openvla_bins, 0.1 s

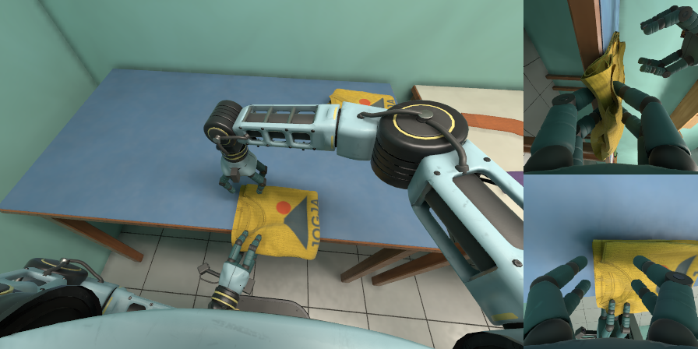R -42 26 604, 12 56 82, 99 1 -15, 57, tips 19 -37 131, 19 36 131, -19 37 131, -19 -37 131. L -28 172 585, 36 -72 59, 3 -63 -78, 1, tips 19 6 131, 19 -12 132, -19 -11 131, -19 10 131. Base. Head 6 56. Camera 590, 0 -56 -83

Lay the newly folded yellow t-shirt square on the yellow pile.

128 129 129 128 128 128 132 128 128 128 128 128 128 128 128 128 128 128 128 128 128 128 128 128 128 0 128 128 128 128 128 128 128 128 128 128 128 128 128 128 128 128 128
